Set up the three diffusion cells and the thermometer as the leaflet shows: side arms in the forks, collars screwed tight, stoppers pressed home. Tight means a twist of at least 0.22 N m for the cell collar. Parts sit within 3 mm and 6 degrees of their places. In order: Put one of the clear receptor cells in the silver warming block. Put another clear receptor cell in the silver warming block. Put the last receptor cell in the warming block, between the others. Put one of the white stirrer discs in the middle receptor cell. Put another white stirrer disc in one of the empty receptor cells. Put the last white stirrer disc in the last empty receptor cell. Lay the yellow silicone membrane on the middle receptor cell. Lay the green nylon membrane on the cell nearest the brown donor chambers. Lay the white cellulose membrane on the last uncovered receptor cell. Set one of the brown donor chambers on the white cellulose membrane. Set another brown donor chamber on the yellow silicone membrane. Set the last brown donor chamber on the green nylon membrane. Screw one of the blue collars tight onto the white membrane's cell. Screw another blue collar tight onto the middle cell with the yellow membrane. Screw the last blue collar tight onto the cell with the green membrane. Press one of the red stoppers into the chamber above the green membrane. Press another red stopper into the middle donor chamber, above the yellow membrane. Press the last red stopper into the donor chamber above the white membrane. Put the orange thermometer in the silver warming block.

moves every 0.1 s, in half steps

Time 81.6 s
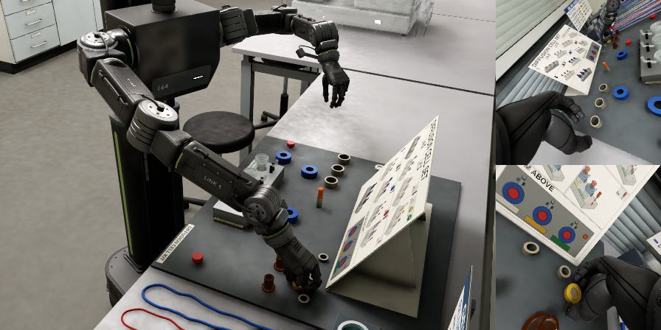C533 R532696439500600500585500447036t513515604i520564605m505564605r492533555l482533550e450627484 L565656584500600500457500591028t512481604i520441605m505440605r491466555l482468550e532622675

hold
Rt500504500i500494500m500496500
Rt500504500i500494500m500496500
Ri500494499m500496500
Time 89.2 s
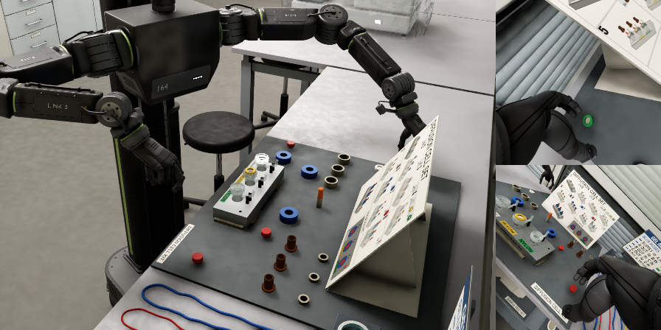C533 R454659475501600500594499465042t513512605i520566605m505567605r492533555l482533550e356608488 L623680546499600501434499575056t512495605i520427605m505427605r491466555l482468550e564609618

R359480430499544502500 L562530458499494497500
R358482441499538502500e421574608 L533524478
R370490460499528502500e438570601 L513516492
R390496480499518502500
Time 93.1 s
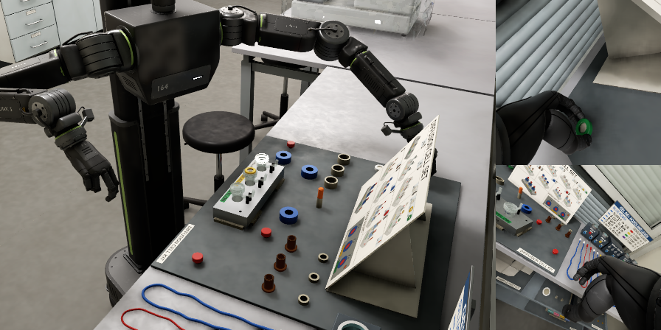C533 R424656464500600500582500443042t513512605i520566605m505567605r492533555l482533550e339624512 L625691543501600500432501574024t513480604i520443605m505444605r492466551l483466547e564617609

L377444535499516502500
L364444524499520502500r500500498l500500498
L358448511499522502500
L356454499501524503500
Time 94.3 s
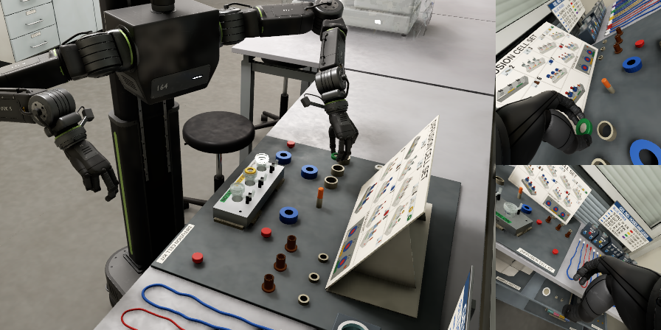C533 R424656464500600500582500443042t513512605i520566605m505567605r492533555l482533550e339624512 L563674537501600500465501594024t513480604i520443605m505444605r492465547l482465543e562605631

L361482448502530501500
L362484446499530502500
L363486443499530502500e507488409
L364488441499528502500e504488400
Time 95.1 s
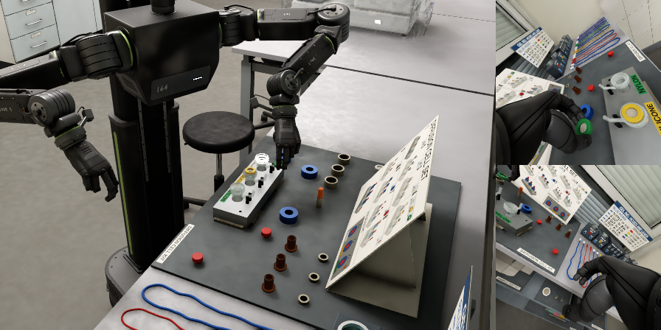C533 R424656464500600500582500443042t513512605i520566605m505567605r492533555l482533550e339625512 L522670519501600500493500600024t513480604i520443605m505444605r492465547l482465543e563602603

L369496432500522500500e468502370
L371500433497520501500e457504370
L384504437
L402510448497508501500
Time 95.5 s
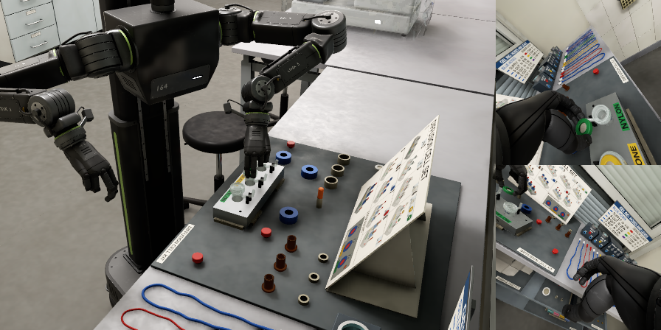C533 R424656464500600500582500443042t513512605i520566605m505567605r492533555l482533550e339624512 L503670508501600500502500600024t513480604i520443605m505444605r492465547l482465543e558603583

L434512464
L464514481
hold
hold
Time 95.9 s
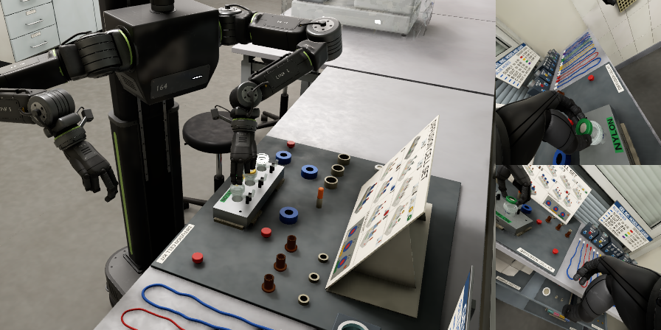C533 R424656464500600500582500443042t513512605i520566605m505567605r492533555l482533550e339624512 L497672505500600500503500600024t513480604i520443605m505444605r492465547l482465543e554605575

hold
hold
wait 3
L502500505
hold
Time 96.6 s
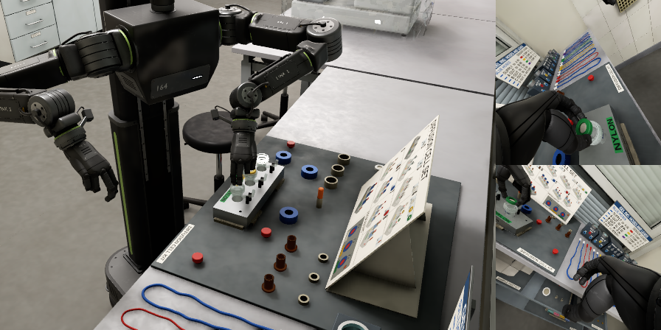C533 R424656464500600500582500443042t513512605i520566605m505567605r492533555l482533550e339624512 L497673505500600500503500600024t513480604i520443605m505444605r492465547l482465543e554606574

L502500505
hold
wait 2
L501506503
L501512503
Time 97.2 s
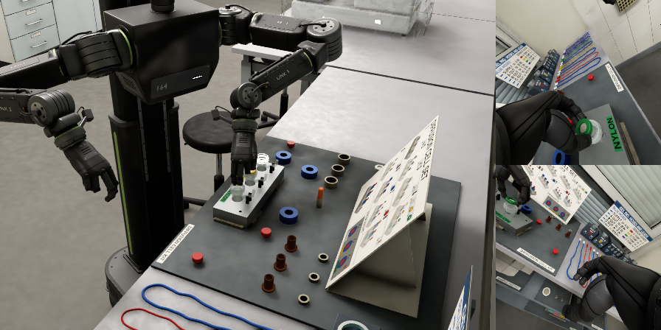C533 R424656464500600500582500443042t513512605i520566605m505567605r492533555l482533550e339624512 L497673505500600500503500600024t513480604i520443605m505444605r492465547l482465543e554606575

L501518503
L499520504
L499516504
hold
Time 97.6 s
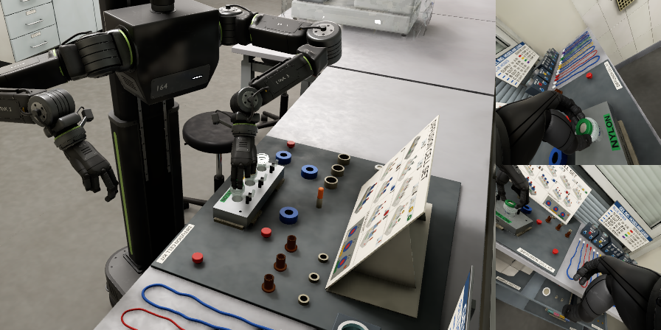C533 R424656464500600500582500443042t513512605i520566605m505567605r492533555l482533550e339624512 L497676505500600500503500600024t513480604i520443605m505444605r492465547l482465543e554608575

hold
hold
hold
Lt500494499i500503499m500504499
Lt500501500i500501500m500501500
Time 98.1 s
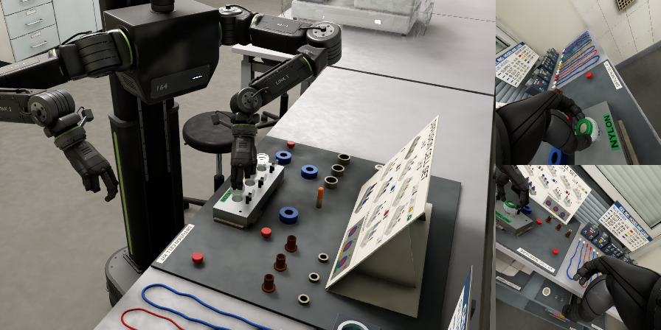C533 R424656464500600500582500443042t513512605i520566605m505567605r492533555l482533550e339624512 L497676505500600500503500600024t513480604i520443605m505444605r492465547l482465543e554608574

Li500499500m500499500
Lt500501500i500498500m500498500
Lt500501500i500497500m500497500
Lt500502500i500497500m500496500
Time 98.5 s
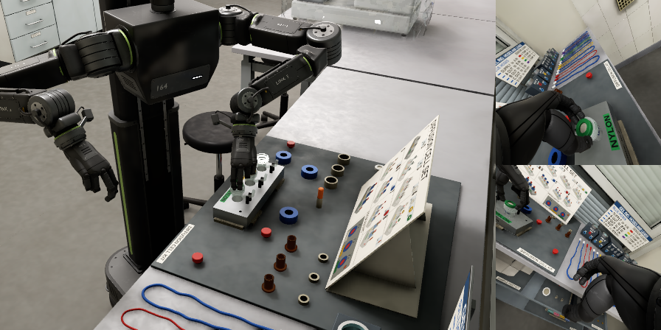C533 R424656464500600500582500443042t513512605i520566605m505567605r492533555l482533550e339624512 L497676505500600500503500600028t513482604i520441605m505442605r492465547l482465543e554608574

Lt500508500i500492500m500488500r500500502l500502502
Lt500513500i500487500m500481499r500501503l500501502
Lt500511500i500488500m500482499r500501506l500502505
Lm500493500l500500503
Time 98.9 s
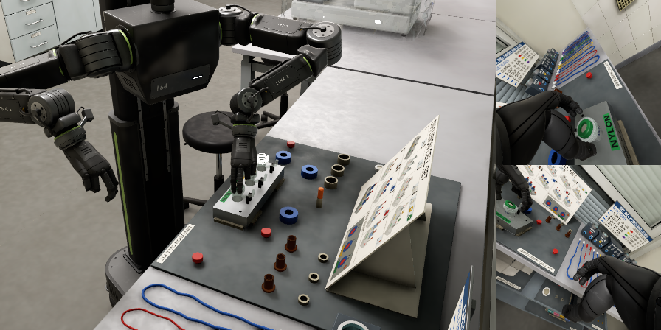C533 R424656464500600500582500443042t513512605i520566605m505567605r492533555l482533550e339624512 L497676505500600500503500600056t513494605i520428606m506424605r492466551l482467546e554608574

Lm500501500l500500502
Lr500500503l501500503
L510490508m500502500
L526474516
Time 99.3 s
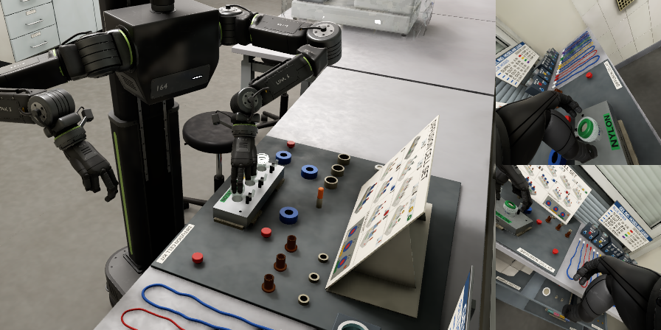C533 R424656464500600500582500443042t513512605i520566605m505567605r492533555l482533550e339624512 L498676505500600500503500600056t513495604i520427605m505426605r492466555l482467550e554608575

L555466530e525466554
L589468547e540464591
L616480561e544470615
L631490568e541478629
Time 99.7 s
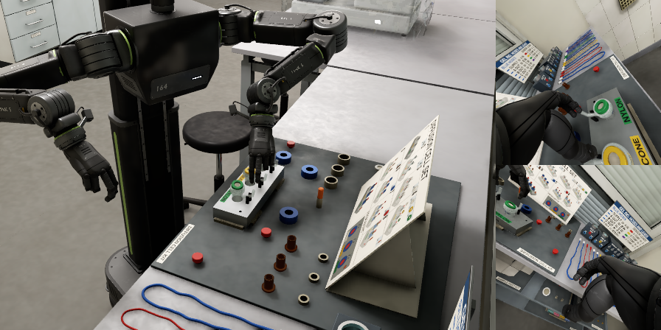C533 R424656464501600500582499443042t513512605i520566605m505567605r492533555l482533550e339624512 L511672512500600500503500600056t513495604i520427605m505426605r492466555l482467550e559604586

L636498572e533484633
L639502573
L639506573
L639510573
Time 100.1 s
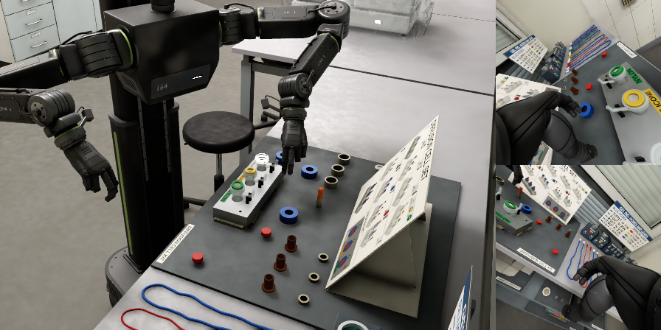C533 R424656464500600500582499443042t513512605i520566605m505567605r492533555l482533550e339624512 L532672522500600500504500600056t513495604i520427605m505426605r492466555l482467550e564602606

L639512573
L639512573e495516604
L640514571
L640514571
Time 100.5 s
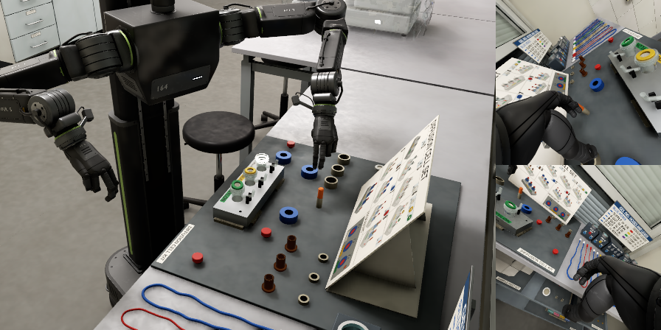C533 R424656464500600500582499443042t513512605i520566605m505567605r492533555l482533550e339625512 L553674533500600500503500600056t513495604i520427605m505426605r492466555l482467550e564603623

L640516571
L639518573
L638520573
L638520573e494522530
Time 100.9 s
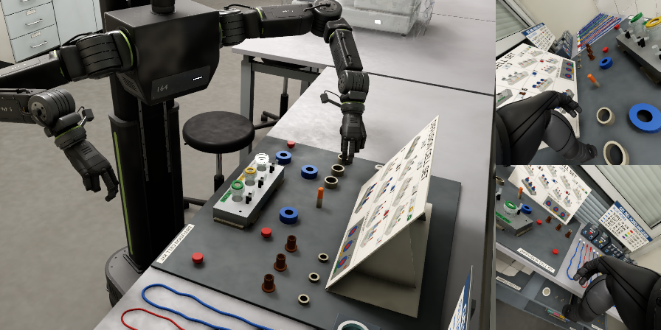C533 R424656464500600500582499443042t513512605i520566605m505567605r492533555l482533550e339625512 L574677543500600500503500600056t513495604i520427605m505426605r492466555l482467550e562607634

L638522573e496518516
L638522573
L631524568501500498500
L616526561
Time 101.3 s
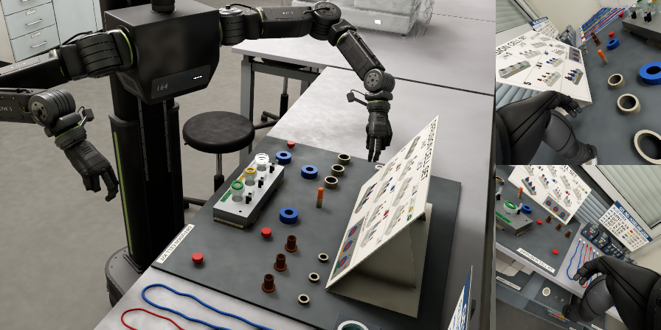C533 R424656464500600500582500443042t513512605i520566605m505567605r492533555l482533550e339624512 L595681554499600500503500600056t513495604i520427605m505426605r492466555l482467550e561610635

L588526546
L551524529
L524518515
hold
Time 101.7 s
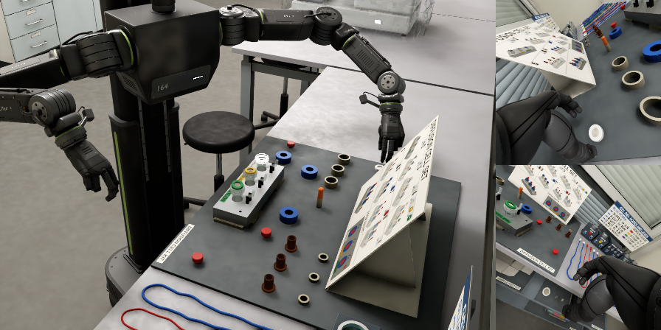C533 R424656464500600500582500443042t513512605i520566605m505567605r492533555l482533550e339624512 L604684558500600500503500600056t513495604i520427605m505426605r492466555l482467550e562613633

L501506503
hold
hold
hold
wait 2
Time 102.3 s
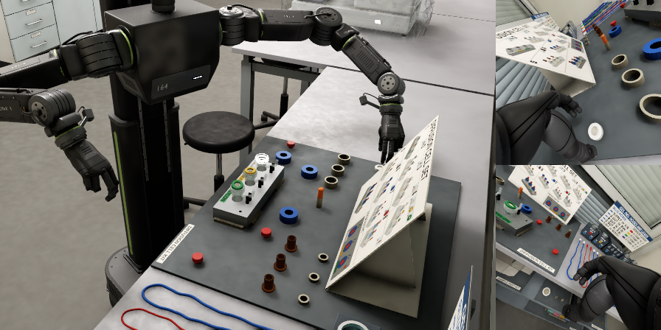C533 R424656464500600500582500443042t513512605i520566605m505567605r492533555l482533550e339624512 L604685558500600500503500600056t513495604i520427605m505426605r492466555l482467550e562614633

hold
L496498499
hold
hold
L497498501
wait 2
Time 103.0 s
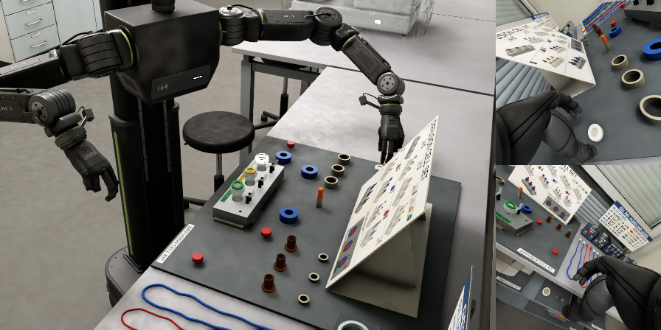C533 R424656464500600500582500443042t513512605i520566605m505567605r492533555l482533550e339624512 L604685558500600500503500600056t513495604i520427605m505426605r492466555l482467550e562614633

L498512499t500495500i500505500m500505500
L496528499
L494544498t500495500m500505500
L494550498t500495500i500505500m500505500
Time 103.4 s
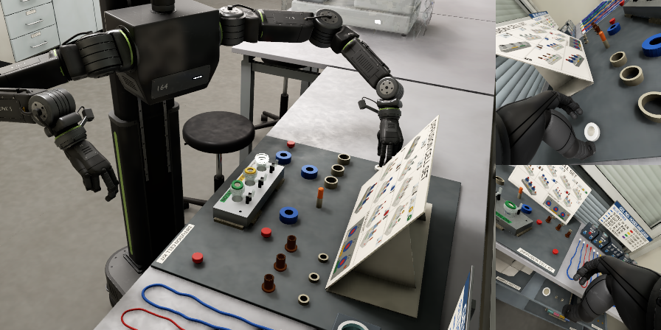C533 R424656464500600500582500443042t513512605i520566605m505567605r492533555l482533550e339624512 L603689558500600500503500600047t513490604i520431605m505431605r492466555l482467550e562615632

L496546499t500496500m500504500
L497538501t500498500i500501500m500501500
L497524501t500493499i500503499m500503499r500500499l500500499
Lt499500500i500501500m500501500r500501500l500501500
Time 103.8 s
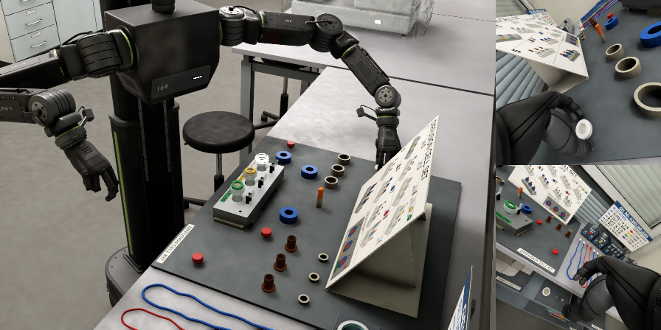C533 R424656464500600500582500443042t513512605i520566605m505567605r492533555l482533550e339624512 L603695557500600500503500600038t513485604i520435605m505435605r492466555l482467550e562618630

Lt500496500i500504500m500503500
Lt500501500i500500501m500500501
hold
Lm500499500
Lt500498501i500504500m500503500
Lt500496501i500507500m500505500
Lt500495500m500505500
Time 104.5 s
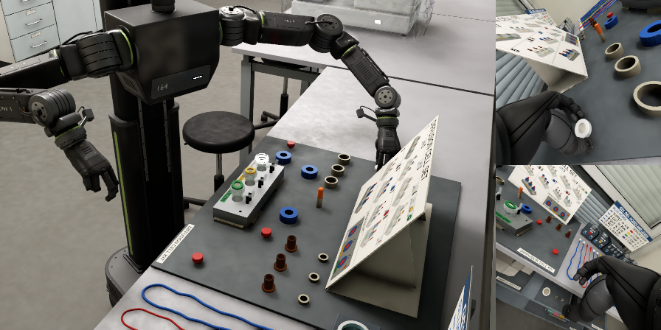C533 R424656464500600500582500443042t513512605i520566605m505567605r492533555l482533550e339624512 L603695557500600500503500600033t513484605i520439606m505438605r492467555l482468550e562618630

Lt500494500i500507500m500505500
Lt500494500i500507500m500505500
Lt500500499i500508499m500505500
L499500502t500497499i499504499m500501499
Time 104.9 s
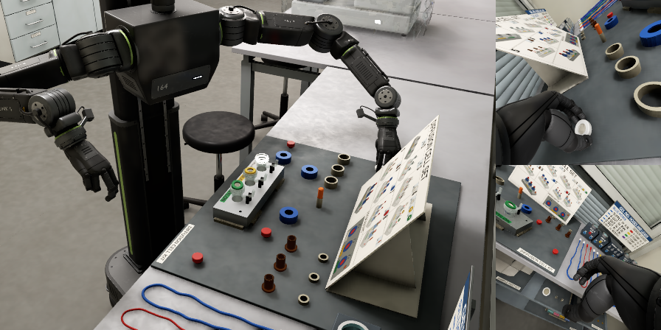C533 R424656464500600500582500443042t513512605i520566605m505567605r492533555l482533550e339624512 L603695557500600500503500600025t513481605i521445606m505443606r492467555l482468550e562618630

Lt501491497i499504498m500502498r500499499l500499499
Lt502484497i499504498m500503498r500500497l501500498
Lt501487497
L497496501t501491499l501500498
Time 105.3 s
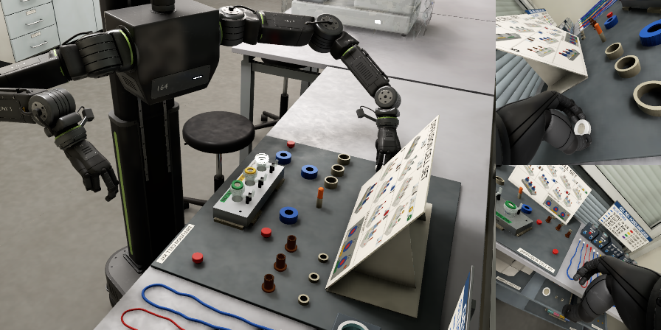C533 R424656464500600500582500443042t513512605i520566605m505567605r492533555l482533550e339624512 L603695557500600500503500600023t513479604i520445605m505442605r492466553l483467548e562618630

L491476501r500500498l500500498e502482505
L480452501499502502500r500500498l500500498
L460424505499504502500t501491498r500500498l500500498
L438406507499506502500t501490498r500500498l500500498
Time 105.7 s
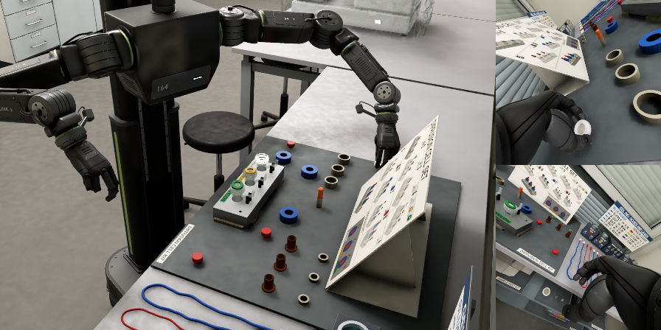C533 R424656464500600500582500443042t513512605i520566605m505567605r492533555l482533550e339625512 L601690557500600500504500600024t513480605i520445605m505443605r492467551l483467546e562615632

L420400510500506500500t501489497i499506499r499500498
L409402510500508500500t501488497m500505499l500499498
L414426509r500499498
L425452507i499507498r500499499
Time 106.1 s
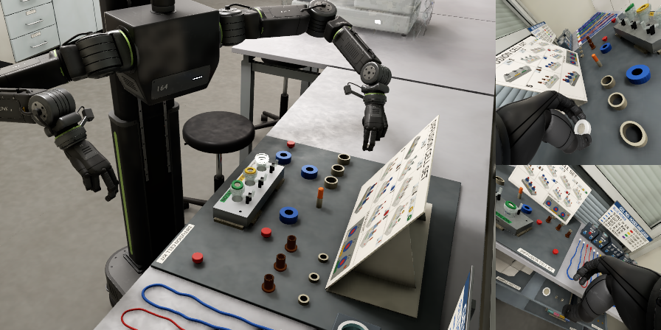C533 R424656465500600500582500443042t513512605i520566605m505567605r492533555l482533550e339625512 L589676559500600500507500600023t513479604i520445606m506442605r492467549l482467544e559610643

L449476505m499506498r500499499l500499499
L471488503499502502500r500499499
L487494502
Lt501492498i499504499m500504499r500499499l500499500
